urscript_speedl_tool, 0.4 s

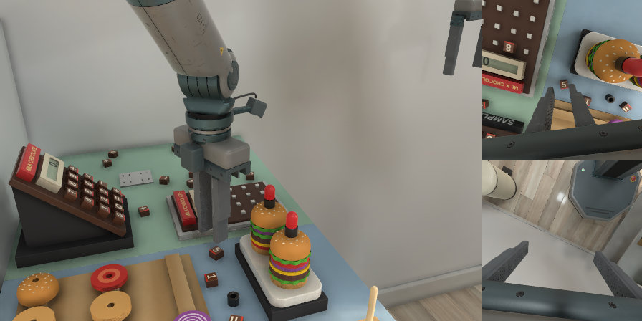R 574 259 1114, 0 100 0, -81 0 -58, 128. L -47 406 597, -1 100 0, 67 0 -74, 29. Base. Camera 460, 0 43 90, 100 0 0

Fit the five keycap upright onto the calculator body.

speedl(in_tool([-0.001, 0.000, 0.000, 0.00, 0.00, 0.00]), a=5) # right
rq_move(0) # right
speedl(in_tool([0.000, -0.001, 0.000, 0.00, 0.00, 0.00]), a=5) # left
rq_move(198) # left
set_base([0.000, 0.000, 0.000])
